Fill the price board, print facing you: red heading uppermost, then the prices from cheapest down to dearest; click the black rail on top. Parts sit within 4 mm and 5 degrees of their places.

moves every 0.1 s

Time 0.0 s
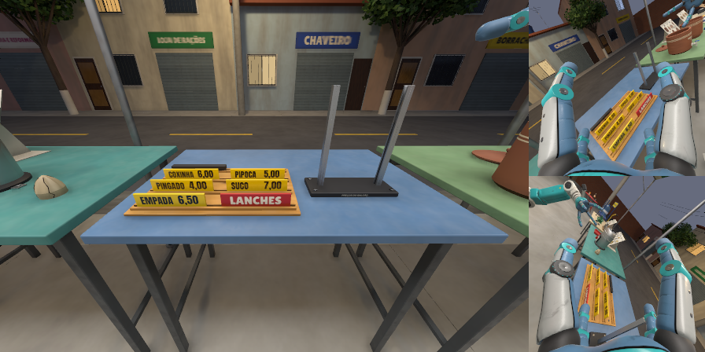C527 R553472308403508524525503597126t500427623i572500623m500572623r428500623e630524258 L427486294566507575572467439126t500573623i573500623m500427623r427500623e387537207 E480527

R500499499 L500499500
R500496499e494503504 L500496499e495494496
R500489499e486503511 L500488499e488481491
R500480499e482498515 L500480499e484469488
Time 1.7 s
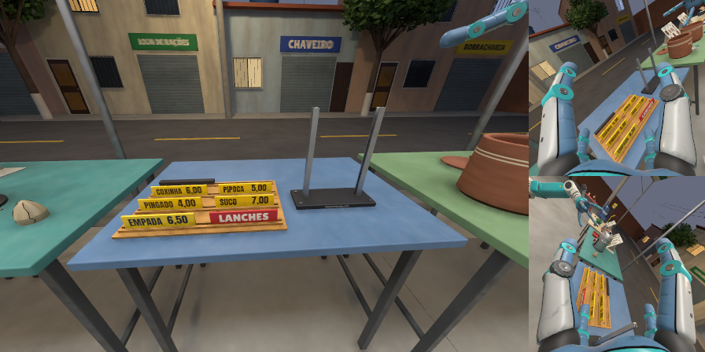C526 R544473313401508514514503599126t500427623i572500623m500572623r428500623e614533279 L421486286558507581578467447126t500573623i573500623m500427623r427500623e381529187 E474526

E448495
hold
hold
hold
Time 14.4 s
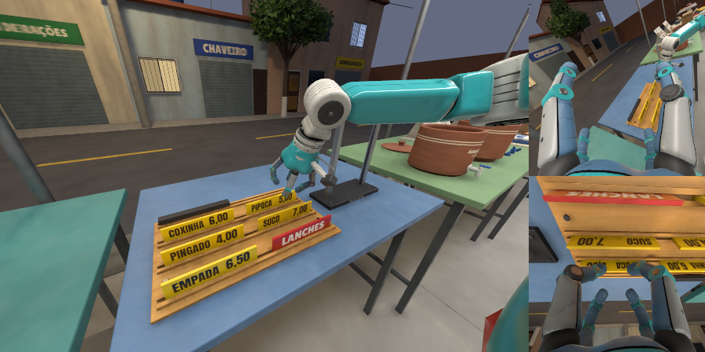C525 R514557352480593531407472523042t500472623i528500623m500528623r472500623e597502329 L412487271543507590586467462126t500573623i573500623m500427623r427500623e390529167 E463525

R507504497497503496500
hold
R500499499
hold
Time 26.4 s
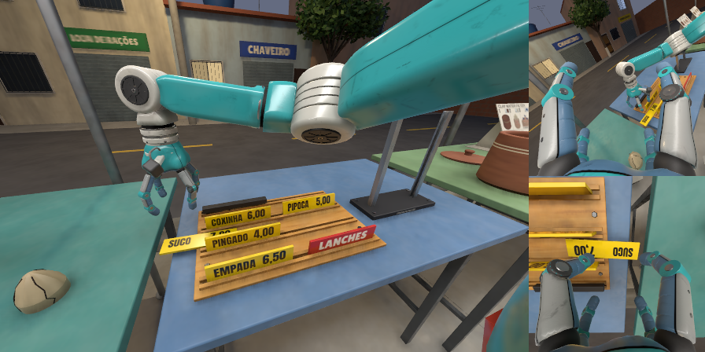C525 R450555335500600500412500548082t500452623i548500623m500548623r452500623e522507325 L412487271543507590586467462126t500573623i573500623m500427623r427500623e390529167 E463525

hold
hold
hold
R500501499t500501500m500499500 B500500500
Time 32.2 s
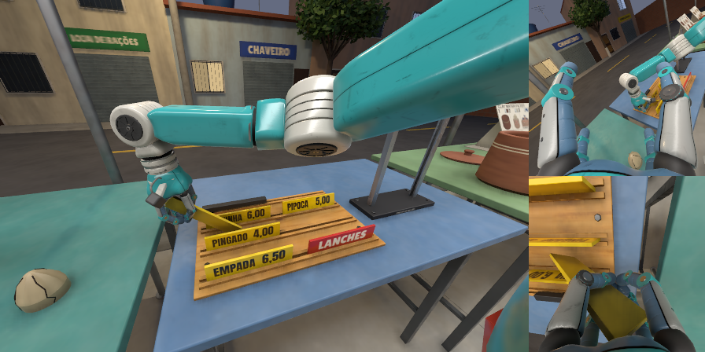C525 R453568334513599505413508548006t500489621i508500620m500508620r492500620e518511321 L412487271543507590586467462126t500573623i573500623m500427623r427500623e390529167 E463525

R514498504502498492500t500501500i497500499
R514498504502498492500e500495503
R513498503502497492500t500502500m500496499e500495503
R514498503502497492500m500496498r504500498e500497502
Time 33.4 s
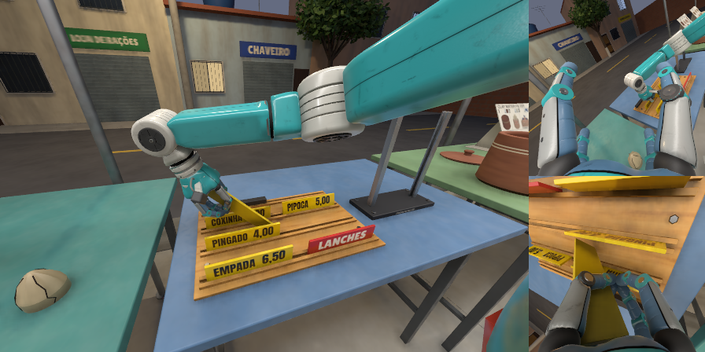C525 R475567341539591516414529542004t500490621i507500621m500508621r493500621e524508327 L412487271543507590586467462126t500573623i573500623m500427623r427500623e390529167 E463525

R532498508e529487521
R532497509e529487518
R531498509e527487515
R529499508e525490512
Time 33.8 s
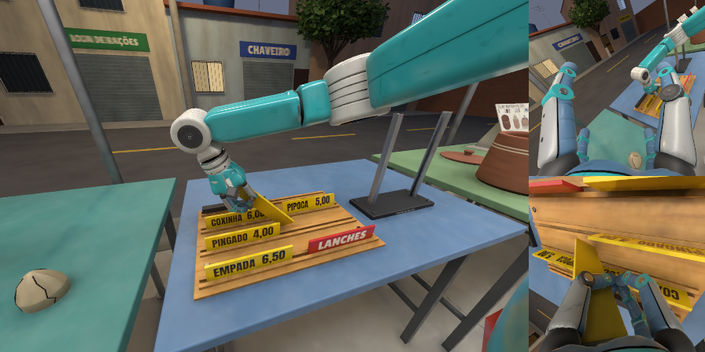C525 R488567345539591516414529542004t500490621i507500621m500508621r493500621e537502335 L412487271543507590586467462126t500573623i573500623m500427623r427500623e390529167 E463525

R520498505e518494508
R510498502
hold
hold
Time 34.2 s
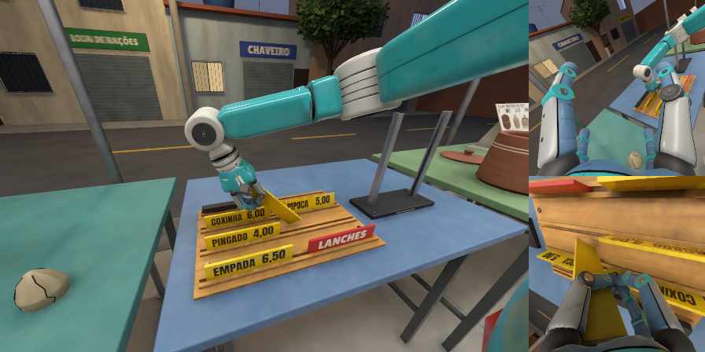C525 R492567346539591516414529542004t500490621i507500621m500508621r493500621e542500337 L412486271543507590586467462126t500573623i573500623m500427623r427500623e390529167 E463525

Rt500501502i500500502m500499502r500500502
R500499499
Rt500502502i498500502m500498502r502500502
R500499499t500504500i496500500m500495500r504500500
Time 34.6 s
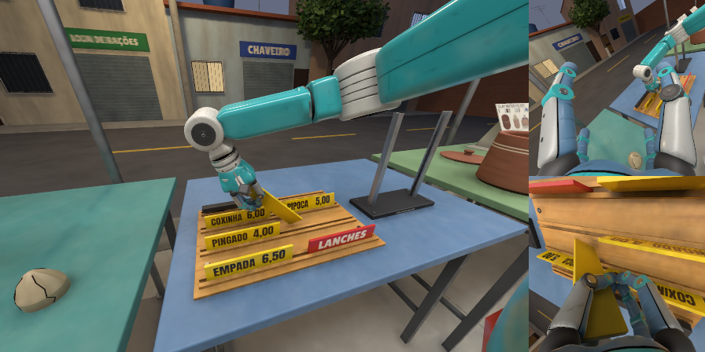C525 R492567346539591516414529542005t500490624i508500624m500509624r492500624e542500337 L412486271543507590586467462126t500573623i573500623m500427623r427500623e390529167 E463525

R500499499t500506500i495500500m500494500r505500500
Rt500507499m500494499
Rt500506496i491500495m500490494r510500495
Rt500509495i486500493m500486492r514500493
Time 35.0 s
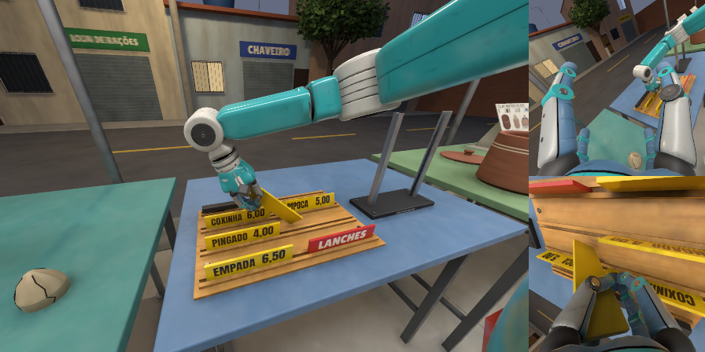C525 R492567346539591516414529542001t500492624i506500625m500507625r493500625e542500337 L412486271543507590586467462126t500573623i573500623m500427623r427500623e390529167 E463525

R501499500t500510495i486500493m500486492r514500492
R506500500499501503500t500510495i486500492m500486492r514500492
R512502501498502506500m500485492
R515502502497502508500r514500492
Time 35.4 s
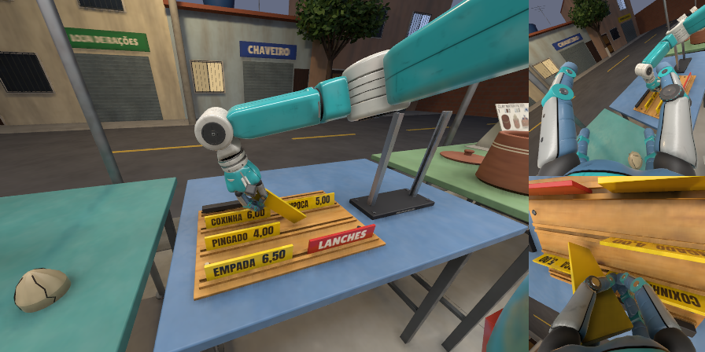C525 R495568346534593513413525543000t500493624i506500625m500507625r494500625e546500338 L412486271543507590586467462126t500573623i573500623m500427623r427500623e390529167 E463525

R515502502497501509500t500510494i486500491m500484491r515500491
R515502502497501509500i485500491
R515502502497502508500t500511494r516500491
R515502502497502508500i484500491m500483490
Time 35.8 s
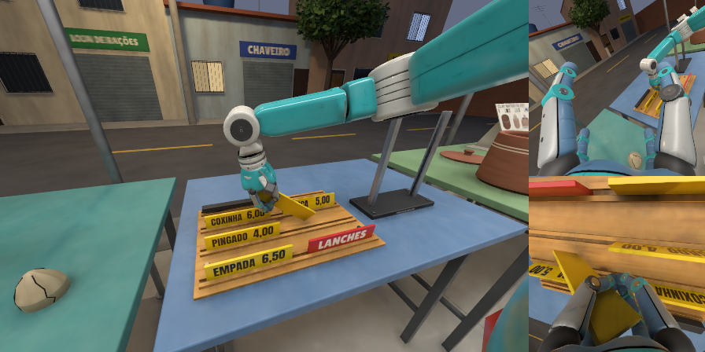C525 R501569347522597508412516544000t500493624i506500624m500507625r494500625e558501339 L412486271543507590586467462126t500573623i573500623m500427623r427500623e390529167 E463525

R515502502497502508500
R516502502497502508500i483500490r517500490
R515502502497502509500
R515502502497501509500
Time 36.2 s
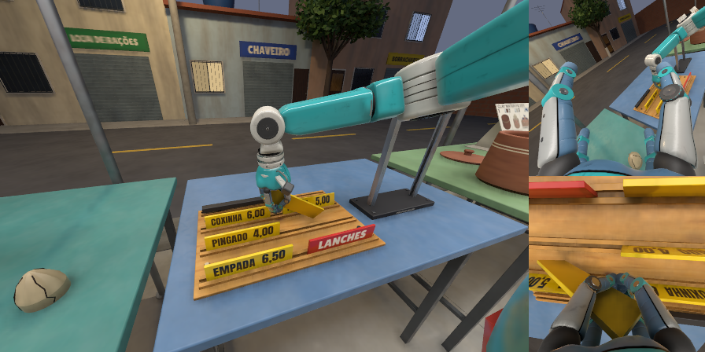C525 R507571348510599503411507546000t500493624i506500625m500507625r494500625e570500338 L412486271543507590586467462126t500573623i573500623m500427623r427500623e390529167 E463525

R515503502498501508500t500509495i485500493m500484493r515500493
R515503502498502507500i486500494m500485494r514500494
R515504502498501506500
R516505502
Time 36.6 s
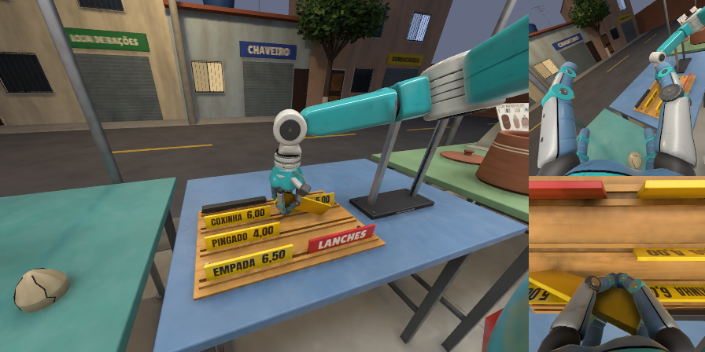C525 R513573349500600500412500547000t500493624i506500626m500507627r494500626e581500336 L412486271543507590586467462126t500573623i573500623m500427623r427500623e390529167 E463525

R517506502m500484492
R518506503
R518507503
R517507503
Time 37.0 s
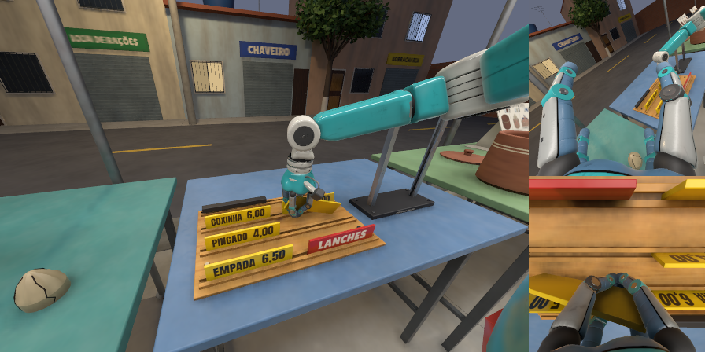C525 R520576350500600500412500547000t500493624i506500626m500507627r494500626e587499335 L412486271543507590586467462126t500573623i573500623m500427623r427500623e390529167 E463525

R517507502
R517507503
R515506502
R510503501500501500500
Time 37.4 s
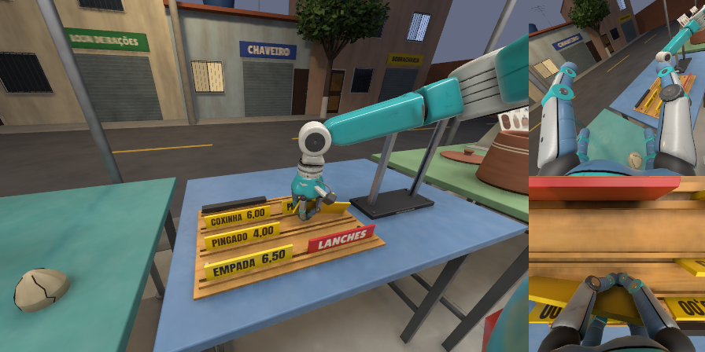C525 R527580351500600500412500547000t500493624i506500626m500507627r494500626e591499333 L412486271543507590586467462126t500573623i573500623m500427623r427500623e390529167 E463525

hold
hold
hold
R501500498
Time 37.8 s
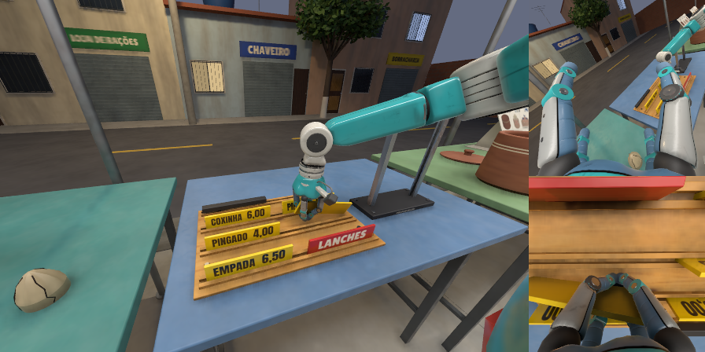C525 R527580351500600500412500548000t500493624i506500626m500507627r494500626e592499333 L412486271543507590586467462126t500573623i573500623m500427623r427500623e390529167 E463525

R501501496
R501501495
R501500495
Rt500505496i491500494m500490493r509500494
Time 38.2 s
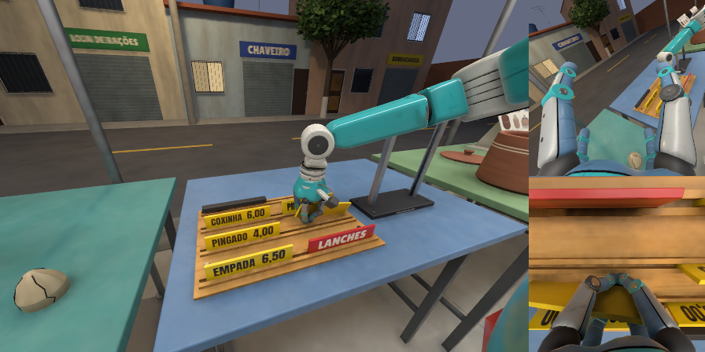C525 R528581349500600500412500548000t500493624i506500626m500507627r494500626e592499332 L412486271543507590586467462126t500573623i573500623m500427623r427500623e390529167 E463525

R501499499t500499498i500500496m500500496r500500496
R501499499t500494499i507500497m500506497r493500497
Ri507500498m500506497r493500498
Rm500505499
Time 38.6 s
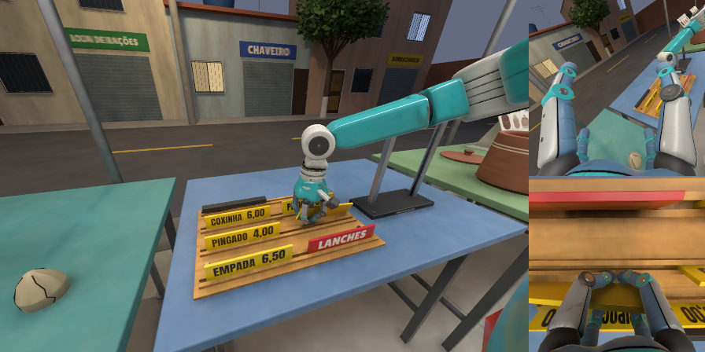C525 R528581349500600500412500548010t500487623i511500623m500511623r488500623e593499332 L412486271543507590586467462126t500573623i573500623m500427623r427500623e390529167 E463525

hold
hold
Rt500497500i504500500m500504500r496500500
Rr497500500
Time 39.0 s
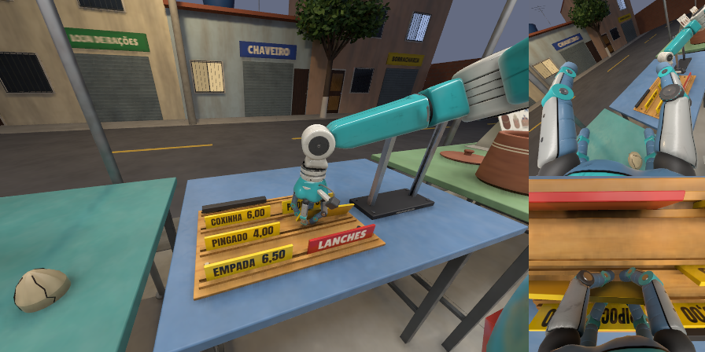C525 R528581349500600500412500548016t500485623i515500623m500515623r485500623e593499332 L412486271543507590586467462126t500573623i573500623m500427623r427500623e390529167 E463525

Rt500497500
hold
Rt500496500i504500500m500504500r496500500
R502499498t500495500i505500500m500505500r494500500
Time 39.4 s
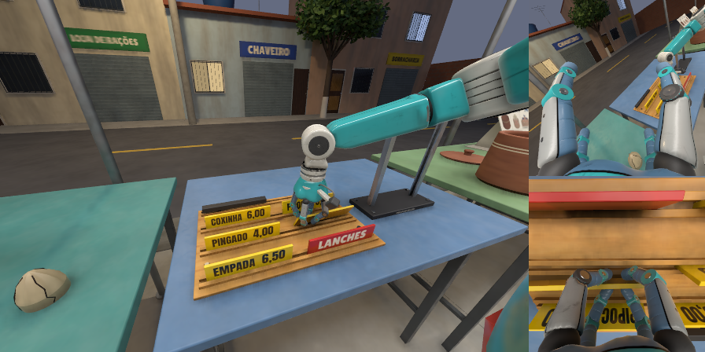C525 R528581349500600500412500548023t500481623i518500623m500518623r482500623e593499332 L412486271543507590586467462126t500573623i573500623m500427623r427500623e390529167 E463525

R503499497m500504500r496500500
R503499497t500493500i508500500m500508500r492500500
R503499497t500496500i504500500m500504500r496500500
R503500497t500490500i510500500m500510500r490500500
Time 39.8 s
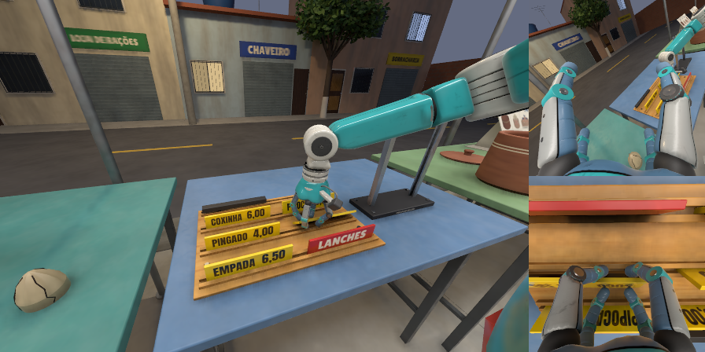C525 R529581348500600500412500548037t500475623i525500623m500525623r475500623e594499332 L412486271543507590586467462126t500573623i573500623m500427623r427500623e390529167 E463525

R503500497t500497500i504500500m500504500r496500500
R504499497t500490500i511500500m500511500r489500500
R504499497t500497500i504500500m500504500r496500500
R503499497t500490500i511500500m500511500r489500500
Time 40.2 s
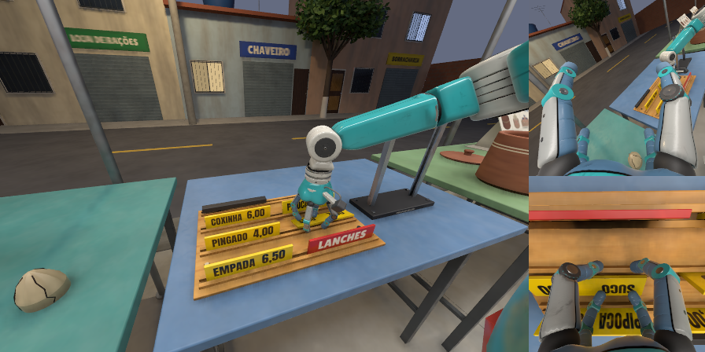C525 R530581347500600500412500548053t500466623i533500623m500533623r467500623e595498331 L412486271543507590586467462126t500573623i573500623m500427623r427500623e390529167 E463525

R502499497t500497500i504500500m500504500r496500500
R503499497t500490500i510500500m500510500r489500500
R503499497t500490500i511500500m500511500r489500500
R504499498i509500500r489500500
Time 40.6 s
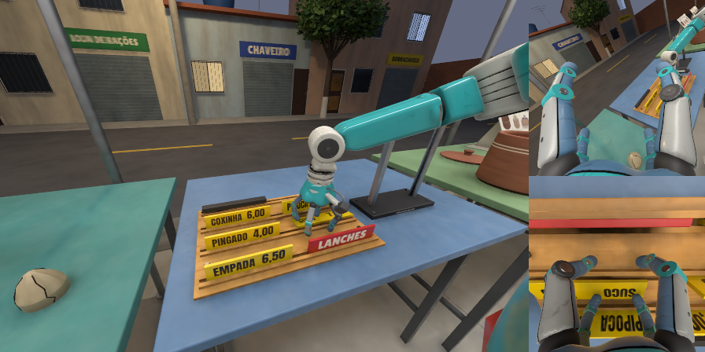C525 R531581346500600500412500548076t500455624i544500623m500544623r455500623e596498331 L412486271543507590586467462126t500573623i573500623m500427623r427500623e390529167 E463525

R505498499r495500500
R507495500m500502500
R509492501
R510488502
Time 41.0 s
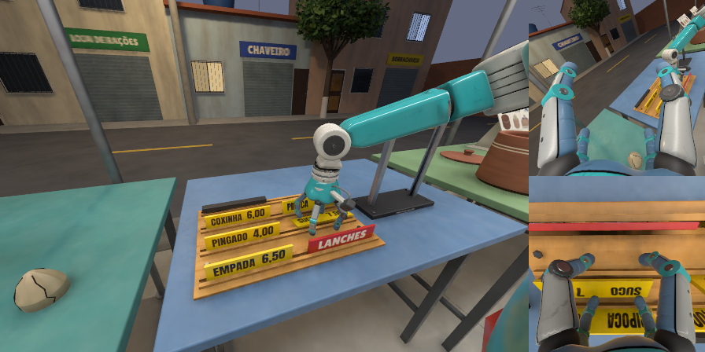C525 R535579346500600500412500548081t500453623i547500623m500547623r452500623e598496330 L412486271543507590586467462126t500573623i573500623m500427623r427500623e390529167 E463525

R510485504
R510480506
R510475508
R509476508
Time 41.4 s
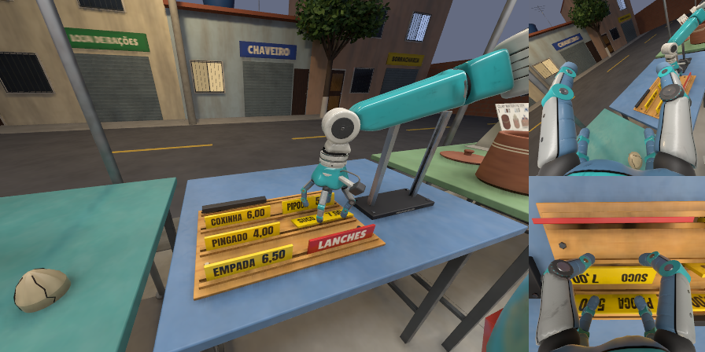C525 R539571349500600500412500548081t500453623i547500623m500548623r452500623e602489329 L412486271543507590586467462126t500573623i573500623m500427623r427500623e390529167 E463525

R507481507
R504488504e502490500
Re499495501
hold
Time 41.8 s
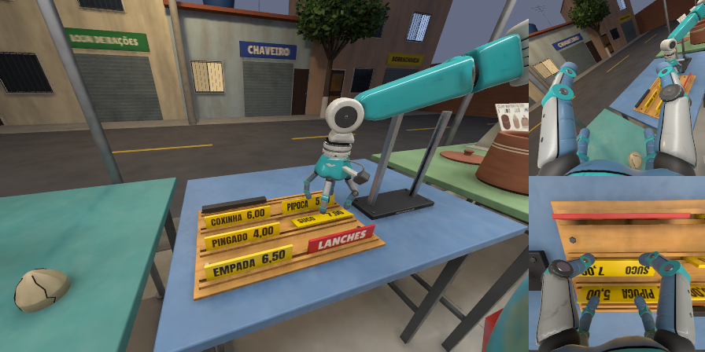C525 R540567351500600500412500548081t500453623i547500623m500548623r452500623e604485329 L412487271543507590586467462126t500573623i573500623m500427623r427500623e390529167 E463525

hold
R501513505494500499500
R501526510489500497500
R501529510490500497500
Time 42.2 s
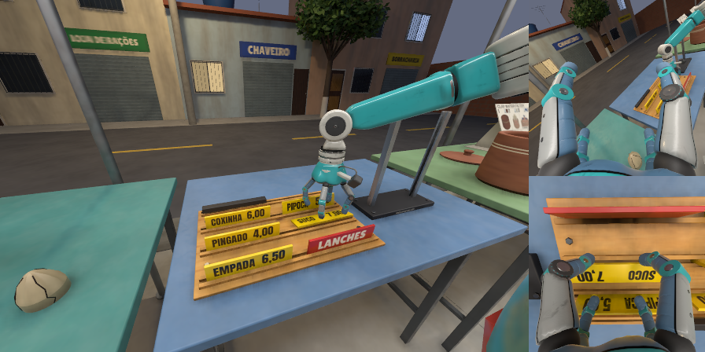C525 R540574353503599490412507547081t500453623i547500623m500548623r452500623e600490331 L412487271543507590586467462126t500573623i573500623m500427623r427500623e390529167 E463525

R501525507494500498500
R501519503
R500513501
R500508500
